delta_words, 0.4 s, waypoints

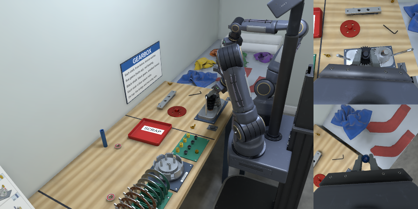R 421 601 1572, -7 91 40, 98 0 18, 21. L 253 726 1281, -51 75 42, 64 0 77, 25. Base. Camera 860, -4 52 86, 100 9 0

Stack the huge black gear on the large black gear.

R right 0 tipaway 0 close 21 L right 1 down 5 tipaway 0 open 26 B500500500
